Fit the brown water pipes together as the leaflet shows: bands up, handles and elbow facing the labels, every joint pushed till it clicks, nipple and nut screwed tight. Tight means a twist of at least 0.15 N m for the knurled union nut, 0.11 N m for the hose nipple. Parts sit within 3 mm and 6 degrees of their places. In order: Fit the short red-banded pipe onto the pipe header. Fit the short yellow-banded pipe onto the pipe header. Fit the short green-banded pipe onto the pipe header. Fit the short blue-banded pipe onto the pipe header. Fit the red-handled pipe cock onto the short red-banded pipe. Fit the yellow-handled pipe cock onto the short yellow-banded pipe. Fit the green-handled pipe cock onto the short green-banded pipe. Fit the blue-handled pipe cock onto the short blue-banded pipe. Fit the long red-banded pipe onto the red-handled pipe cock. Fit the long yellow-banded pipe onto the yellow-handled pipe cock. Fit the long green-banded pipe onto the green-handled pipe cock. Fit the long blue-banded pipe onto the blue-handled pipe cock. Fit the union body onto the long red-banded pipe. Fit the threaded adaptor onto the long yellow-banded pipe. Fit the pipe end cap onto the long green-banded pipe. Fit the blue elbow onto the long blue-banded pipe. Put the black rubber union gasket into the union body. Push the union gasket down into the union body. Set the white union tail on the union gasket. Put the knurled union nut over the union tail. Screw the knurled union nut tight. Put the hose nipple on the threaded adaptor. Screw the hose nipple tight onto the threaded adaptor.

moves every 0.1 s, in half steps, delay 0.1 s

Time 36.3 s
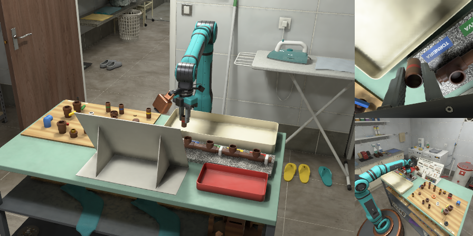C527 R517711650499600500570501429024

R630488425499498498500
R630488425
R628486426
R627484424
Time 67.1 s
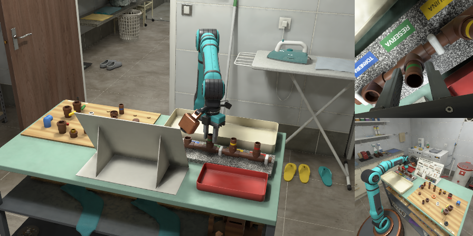C527 R538717622500600500572500430040

R501494502
R501476502
R498450505
R492418511500498500500
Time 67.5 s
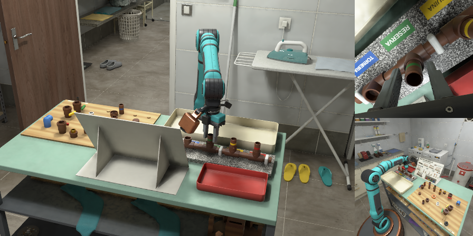C527 R539714622500600500572500430040

R480398522500496500500
R453402545500492500500
R428422569500488500500
R407456589500486500500
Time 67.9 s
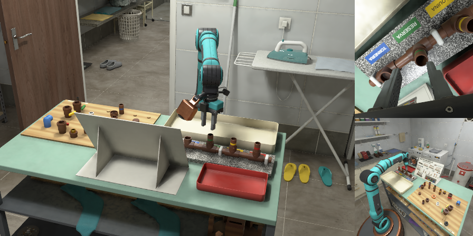C527 R533700627500600500574500433040

R396484599500486500500
R393504601500488500500
R392512604500488500503
R392516604501488502500
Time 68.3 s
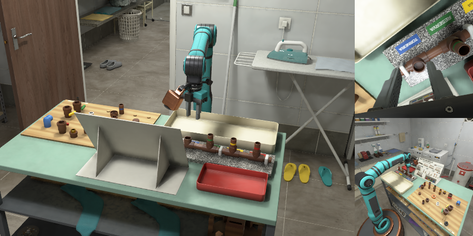C527 R516699642501600500579499438043

R390516605501488502500
R389516603499488503500
R389516603499488503500
R390516605501488502500
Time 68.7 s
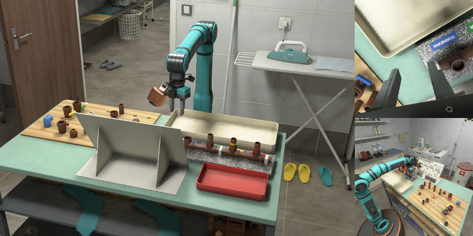C527 R498702658500600499583499444043

R392516604501488502500
R391516602501488502500
R391518602501490502500
R389518603501490502500
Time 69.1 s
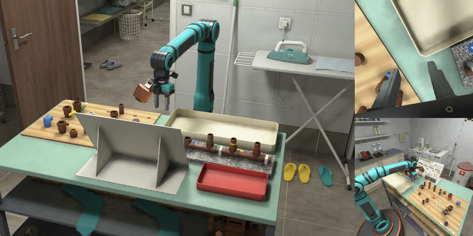C527 R481705674500600500586499449043

R389518603501488502500
R389516603501488502500
R390516605501488502500
R389516603501488502500
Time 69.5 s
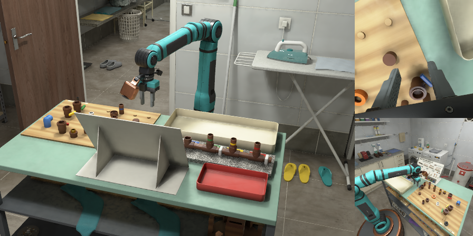C527 R463708691500600500589499455043

R389518603501488502500
R391518602501488502500
R393520601501488502500
R397524597501488502500
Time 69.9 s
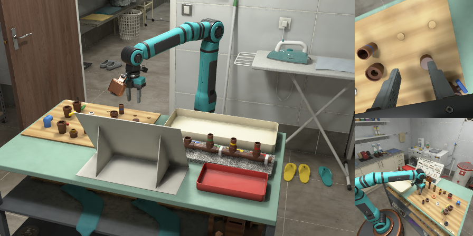C527 R446711707501600499592499461043

R406530588501490502500
R427534568501490502500
R452534546501492502500
R475524525
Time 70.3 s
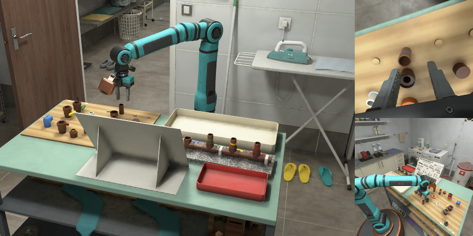C527 R433716718500600499594499466043

R489512510
hold
hold
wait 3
R504498498
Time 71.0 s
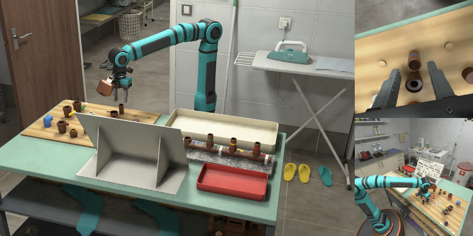C527 R432718720500600500594500467043

hold
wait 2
R503500501
R501510502
R501524502
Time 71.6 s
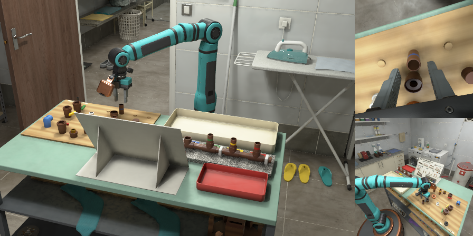C527 R432718719500600500594500467043

R501540502
R503552501
R503552501
R503542501
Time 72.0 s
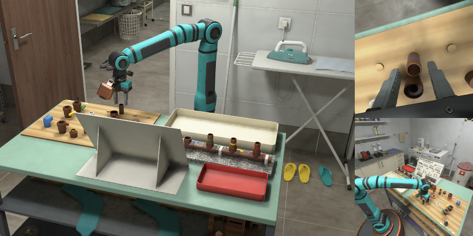C527 R432725719500600500594500467043

R503526501
hold
hold
R500498500500500500460
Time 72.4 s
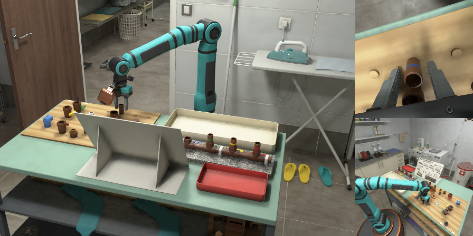C527 R432729719500600500594500467043

R501498502500500500460
R501498502500500500467
hold
R503494501
R502480499
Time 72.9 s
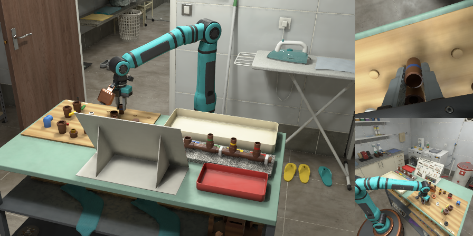C527 R432729719500600500594500467024

R508460494
R528442472
R554436444
R579446418
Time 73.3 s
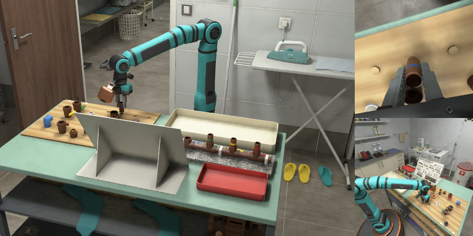C527 R434723717500600500594500467024

R595458401
R602470393
R606474388
R608476387
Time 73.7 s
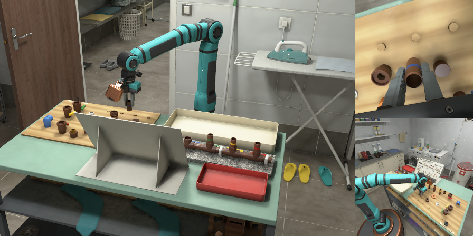C527 R448717702499600501594501467024

R608478387
R608478387
R606480388
R606478388
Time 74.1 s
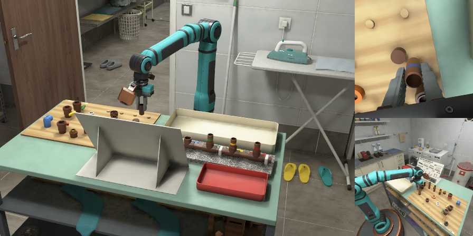C527 R465713684499600500594501467024

R606478388
R608478387
R608478387
R608478387
